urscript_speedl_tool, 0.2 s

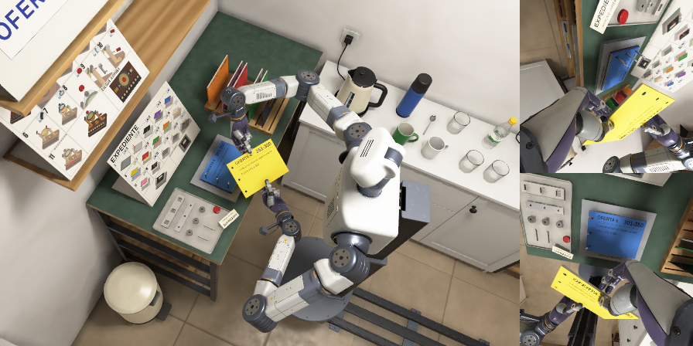R 95 1465 842, 55 42 -72, -27 91 33, 9, tips 14 34 124, 24 59 125, 6 59 125, -9 41 61, -21 39 55. L 174 1527 740, -25 -39 88, 26 -91 -33, 0, tips 15 -38 124, 24 -51 126, 6 -51 125, -10 -41 57, -22 -41 52. Camera 1703, 9 89 45, 100 -10 0

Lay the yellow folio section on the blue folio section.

speedl(in_tool([-0.038, 0.021, -0.118, -0.18, -0.07, -0.07]), a=5) # right
rq_move(230) # right
set_thumb([0.005, 0.000, 0.000]) # right
set_index([0.000, 0.000, 0.000]) # right
set_middle([0.000, 0.000, 0.000]) # right
set_ring([-0.005, -0.005, 0.003]) # right
set_little([0.000, 0.000, 0.000]) # right
speedl(in_tool([0.000, 0.000, 0.000, 0.00, 0.00, 0.00]), a=5) # left
rq_move(255) # left
set_thumb([0.000, 0.000, 0.000]) # left
set_index([0.000, 0.000, 0.000]) # left
set_middle([0.000, 0.000, 0.000]) # left
set_ring([0.002, -0.008, -0.004]) # left
set_little([-0.003, -0.009, -0.008]) # left
